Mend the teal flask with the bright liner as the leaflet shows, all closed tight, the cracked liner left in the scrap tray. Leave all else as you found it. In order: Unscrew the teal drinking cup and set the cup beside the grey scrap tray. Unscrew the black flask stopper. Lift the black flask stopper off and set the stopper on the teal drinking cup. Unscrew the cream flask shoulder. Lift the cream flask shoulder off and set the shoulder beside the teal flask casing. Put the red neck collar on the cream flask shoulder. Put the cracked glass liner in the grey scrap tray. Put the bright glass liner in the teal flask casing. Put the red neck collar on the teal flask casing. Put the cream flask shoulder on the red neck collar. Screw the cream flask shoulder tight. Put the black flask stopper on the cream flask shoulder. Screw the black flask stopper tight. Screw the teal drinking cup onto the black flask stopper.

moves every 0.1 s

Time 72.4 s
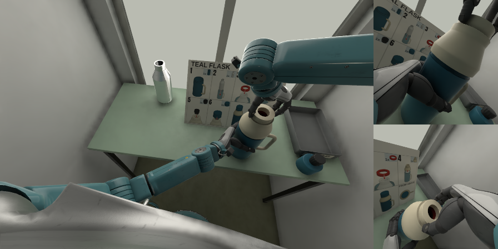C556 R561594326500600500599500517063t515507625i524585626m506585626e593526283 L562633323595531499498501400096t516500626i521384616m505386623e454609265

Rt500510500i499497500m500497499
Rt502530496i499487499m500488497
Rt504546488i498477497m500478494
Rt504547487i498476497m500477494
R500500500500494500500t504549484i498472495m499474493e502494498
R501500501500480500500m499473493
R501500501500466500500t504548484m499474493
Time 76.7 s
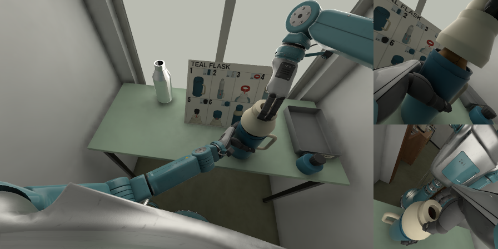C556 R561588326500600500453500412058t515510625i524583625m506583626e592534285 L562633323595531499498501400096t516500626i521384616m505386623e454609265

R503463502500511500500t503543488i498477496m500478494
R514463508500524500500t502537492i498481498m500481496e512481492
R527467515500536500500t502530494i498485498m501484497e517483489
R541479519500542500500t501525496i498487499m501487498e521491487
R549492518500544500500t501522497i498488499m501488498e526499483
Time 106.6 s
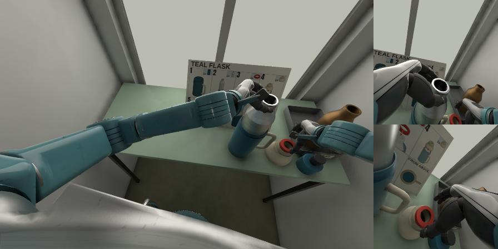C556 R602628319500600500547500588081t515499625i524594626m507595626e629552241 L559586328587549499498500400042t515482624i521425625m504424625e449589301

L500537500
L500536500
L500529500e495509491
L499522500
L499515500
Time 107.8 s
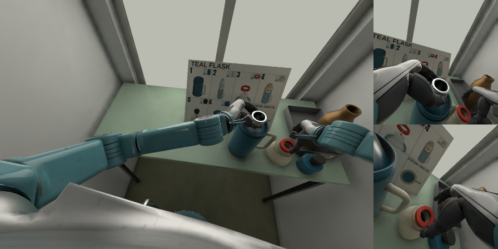C556 R602628319500600500547500588081t515499625i524594626m507595626e629552241 L559604327587549499498500400044t515484625i521425625m504424626e446596293

Lt500501500i500498500m500498500
Lt500501500i500498500m500497500
Lt500502500i500498500m500497500
Lt500507500i500492500m500492500
Lt500511500i500487500m500488500
Lt500514500i500484500m500486500
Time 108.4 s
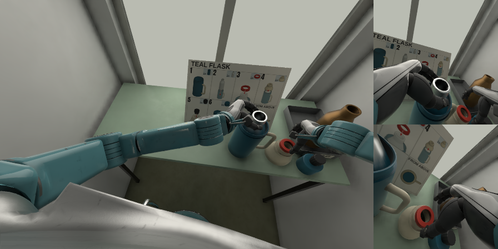C556 R602628319500600500547500588081t515499625i524594626m507595626e629552241 L559604327587549499498500400061t515491625i521415626m504415626e446596293

Lt500513500i500483500m500484500
Lt501511500i500484498m500482499
Lt500514497i500486495m500486497
Lt500518493i500485492m500482492
Lt500519491i500481489m500485491
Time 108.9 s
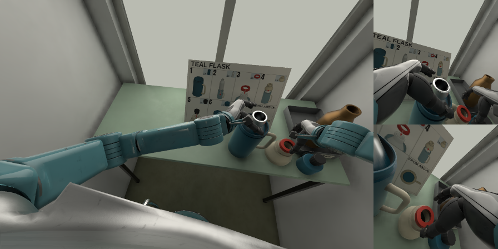C556 R602628319500600500547500588081t515499625i524594626m507595626e629552241 L559604327587549499498500400096t516513622i521392623m504390623e446596293

Lt501519489i500480487m500481487
Lt498516488i501484486
Lt499510491m500491492
Li500499496
Lt501502497i500498497
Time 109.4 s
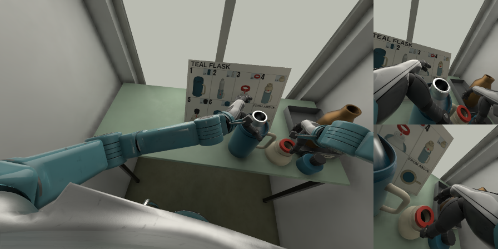C556 R602628319500600500547500588081t515499625i524594626m507595626e629552241 L559604327587549499498500400096t515535608i521372608m504370608e446596293

L500501500t500498501i500501501m500502502
L500510500500500497500t500495503i500502501m500501501
L500521500499500493500t500498502i500502502m500502502
L500529499499500490500t500496503i500504502
L500532498500500488500t500491506i500508504m500504502e498518472
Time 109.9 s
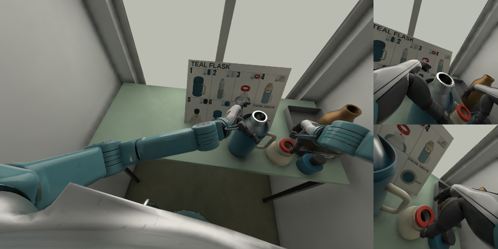C556 R602628319500600500547500588081t515499625i524594626m507595626e629552241 L559611328591542498498500400096t515532609i521374610m504372610e445600287

L501534497500499490500t500500501i500501500m500501500e502517470
L501534497500499493500t500504497i500496498m500500501
L503531496500500496500t500506496
L505528496
L507524497
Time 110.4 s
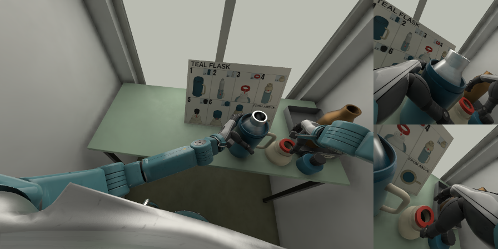C556 R602628319500600500547500588081t515499625i524594626m507595626e629552241 L561627326595531498498500400096t515533609i521373610m504373611e449607274

L507521497
L504512498
hold
hold
L500500500
hold
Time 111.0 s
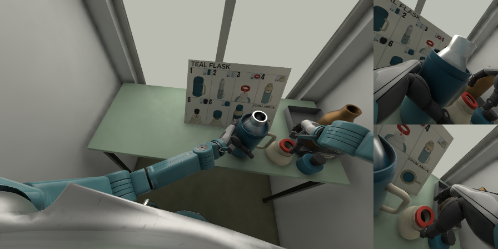C556 R602628319500600500547500588081t515499625i524594626m507595626e629552241 L562633325595531498498500400096t515533609i521373609m504373611e453608269

R500505500 Lt500495505m500506505
R500513500 Lt500490508m500512509
R501520500 Lt500489508m500513509
R501521500 Lt500491505m500513508
R500516500 Lm500513506
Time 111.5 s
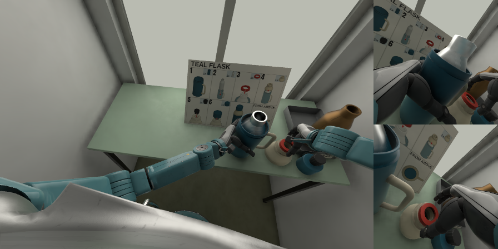C556 R602635319500600500547500588081t515499625i524594626m507595626e628555242 L562633325595531498498500400096t515523617i521373609m504386621e453608269

Lt500497501m500500499
Lt500497502
Lt500495503
Lt500495503
Lt500494503
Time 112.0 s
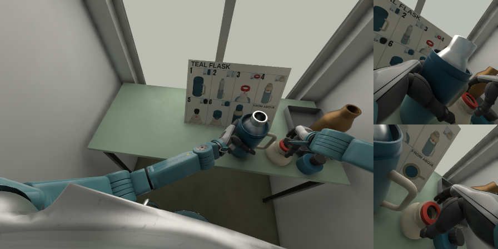C556 R602637319500600500547500588081t515499625i524594626m507595626e627556242 L562633325595531498498500400096t515516621i521373609m504385620e453608269

Lm500499500
R500500500 Lt500495502
hold
Lt500497501
Lt501495501i500503502m500503501
hold
L500501500
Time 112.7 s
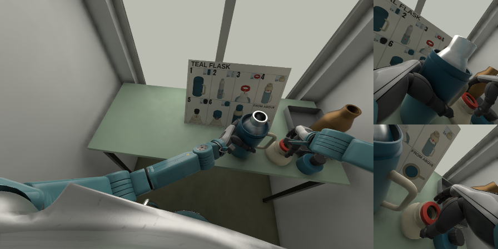C556 R602637319500600500547500588081t515499625i524594626m507595626e627556242 L562633325595531498498500400096t515508624i521375611m504386621e453608269

L500502500t499498501
L501503500t499497501i500502501m500502500
L501503500t499496501m500503500
L500503500t499493502i500502502m500503501
Lt499493502i500502501m500504501
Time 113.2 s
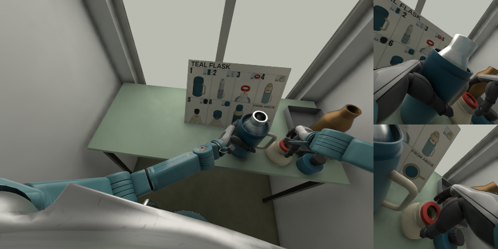C556 R602637319500600500547500588081t515499625i524594626m507595626e627556242 L562633325595531498498500400096t515508624i521377612m505386620e453608268

Lt499492502i500502501
Lt499487503i500505503m499509503
Lt499486503
Rt500502500i500498500m500498500 Lt499486502m499510503
Rt500507500i500492500m500492500 Lt499484503i500503502
Rt500511500i500489500m500489500
